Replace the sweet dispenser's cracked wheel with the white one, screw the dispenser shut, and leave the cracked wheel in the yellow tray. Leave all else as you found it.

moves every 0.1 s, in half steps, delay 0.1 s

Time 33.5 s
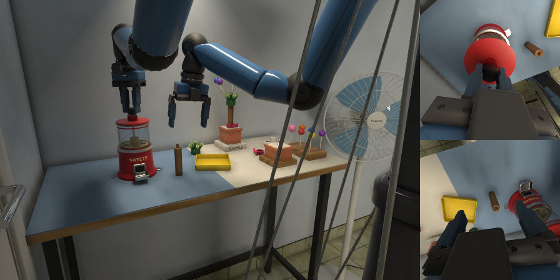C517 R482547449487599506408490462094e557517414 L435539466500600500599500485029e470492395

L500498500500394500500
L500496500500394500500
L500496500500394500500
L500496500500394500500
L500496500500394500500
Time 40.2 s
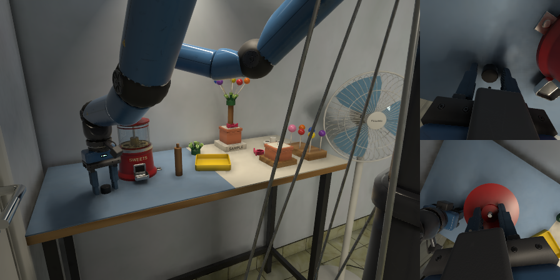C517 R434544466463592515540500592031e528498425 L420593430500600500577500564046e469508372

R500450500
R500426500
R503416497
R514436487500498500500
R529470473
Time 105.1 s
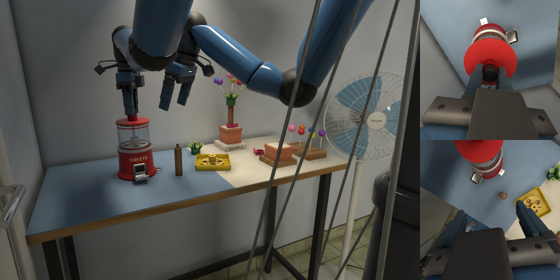C517 R471532450470594513540500592093e553515415 L434541466500600500490500401029e470492395

L500500500500482500500
hold
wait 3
L500500500500498500522
hold
hold
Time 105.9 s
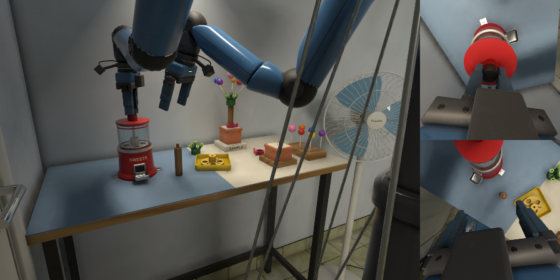C517 R471532450470594513540500592093e553515415 L434541466500600500492500400028e470492395

hold
hold
L501498498500498500500
hold
hold
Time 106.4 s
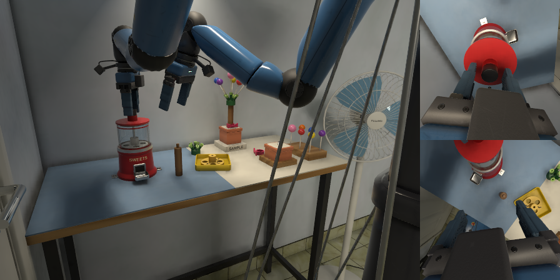C517 R471532450470594513540500592093e553515415 L434541466500600500493500400050e470492395

L502490501
L502470501
L500456496502500501540
L497454486506498502540
L495466472512496507540
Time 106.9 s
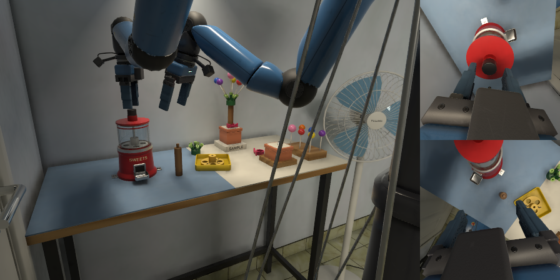C517 R471532450470594513540500592093e553515415 L434534465499600501493501400050e470492395

L492486453520494513540
L491498435524492515535
L489500419526488515500
L487500408523486512500
L487502403516486509500
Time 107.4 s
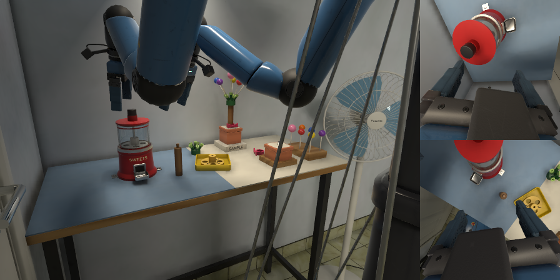C517 R471532450470594513540500592093e553515415 L432530448486597522500522402094e476508377

L489504404510486507500
L491504405504486502500
L492504418498488499500
L493502440494492498500
L496502463494494498500
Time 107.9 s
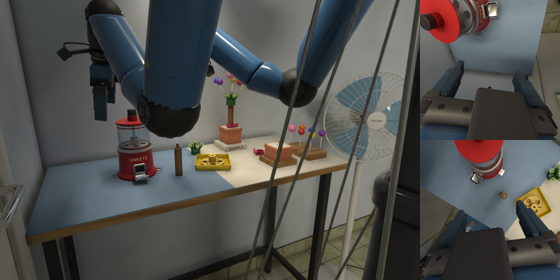C517 R471532450470594513540500592093e553515415 L429531423480595526511528405094e483518357

L499502487
hold
hold
hold
hold
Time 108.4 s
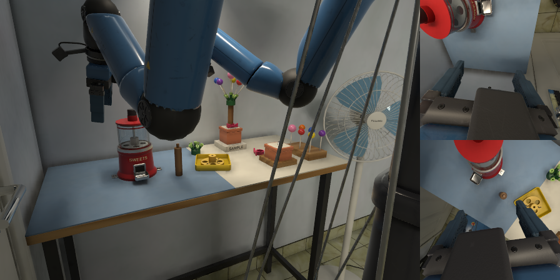C517 R471532450470594513540500592093e553515415 L429531421480595523513526404094e483518355

hold
hold
hold
hold
hold
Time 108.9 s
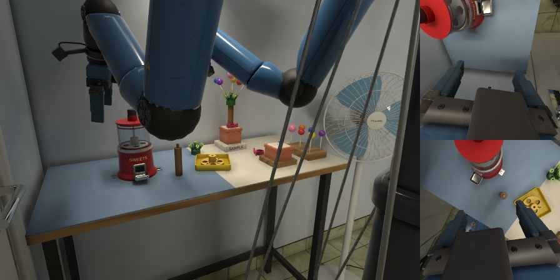C517 R471532450470594513540500592093e553515415 L429531421480595523513526404094e483518355

hold
hold
hold
hold
hold
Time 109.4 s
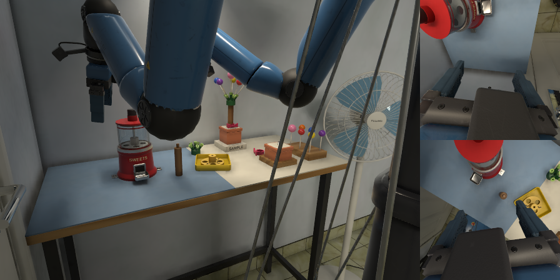C517 R471532450470594513540500592093e553515415 L429531421480595523513526404094e483518355

done
